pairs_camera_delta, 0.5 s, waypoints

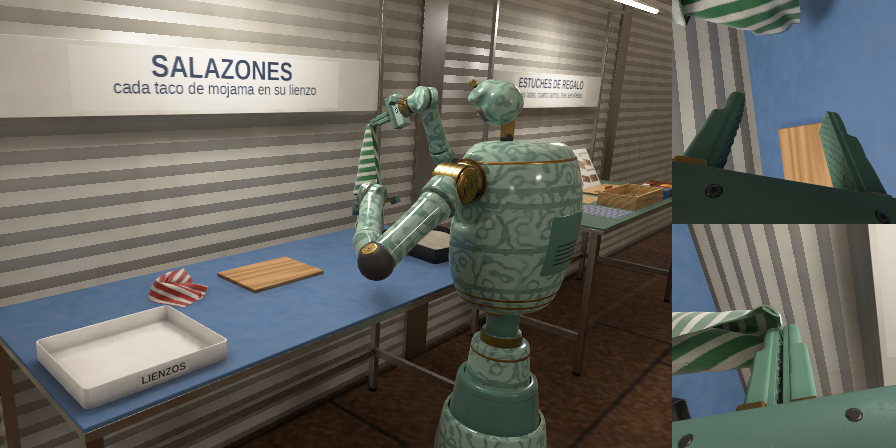R 139 -360 1987, -76 28 58, -28 -96 9, 2. L 87 -20 1796, -8 28 96, 2 96 -28, 59. Base. Camera 643, 2 -97 -24

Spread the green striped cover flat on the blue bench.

R: position x=+0 y=+0 z=-1 grip=-2 | L: position x=+0 y=+0 z=+0 | base forward=+0 left=+0 turn_left=+0.0
